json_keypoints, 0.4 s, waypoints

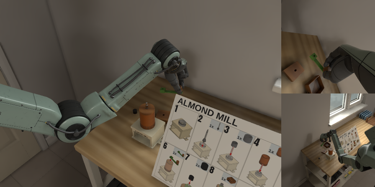R 735 -326 158, 13 -27 -95, 93 36 2, 12, tips 20 39 148, 31 71 150, 8 70 150, -13 52 67. Camera 24 -589 727, 66 42 -62, 49 -87 -6
{"arm": {"points": [719.4, -294.1, 272.6, 719.7, -332.1, 157.7, 749.7, -320.4, 158.4], "thumb": [19.9, 39.1, 148.4], "index": [31.1, 70.5, 149.6], "middle": [7.9, 70.4, 149.6], "ring": [-13.3, 52.0, 67.3]}}

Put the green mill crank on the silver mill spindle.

{"arm": {"points": [584.8, -310.0, 353.2, 582.8, -335.6, 235.5, 602.7, -333.3, 236.4], "thumb": [20.7, 51.4, 144.8], "index": [30.1, 65.5, 147.9], "middle": [7.6, 64.5, 146.8], "ring": [-13.3, 51.7, 68.0]}}
